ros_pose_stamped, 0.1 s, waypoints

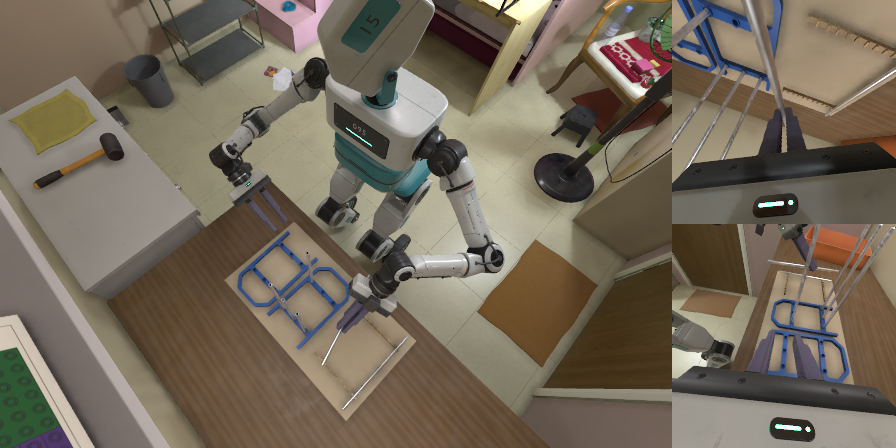R 464 -51 173, 3 81 -59, 100 -4 0, 34. L 560 308 141, 71 -9 -70, -24 90 -36, 8. Base. Camera 697 390 1162, -32 -28 -91, -67 75 1
right_pose: {position: {x: 0.4643, y: -0.0510, z: 0.1729}, orientation: {x: -0.642, y: -0.619, z: -0.326, w: 0.312}}
right_gripper: {position: 0.0342}
left_pose: {position: {x: 0.5603, y: 0.3081, z: 0.1414}, orientation: {x: -0.184, y: 0.904, z: -0.127, w: 0.365}}
left_gripper: {position: 0.0082}
base: {forward: 0.0000, left: 0.0000, turn_left: 0.000}

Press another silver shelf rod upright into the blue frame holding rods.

right_pose: {position: {x: 0.4644, y: -0.0509, z: 0.1729}, orientation: {x: -0.642, y: -0.619, z: -0.327, w: 0.312}}
left_pose: {position: {x: 0.5568, y: 0.2999, z: 0.1495}, orientation: {x: -0.302, y: 0.874, z: -0.195, w: 0.327}}
left_gripper: {position: 0.0002}
base: {forward: 0.0000, left: 0.0000, turn_left: 0.001}
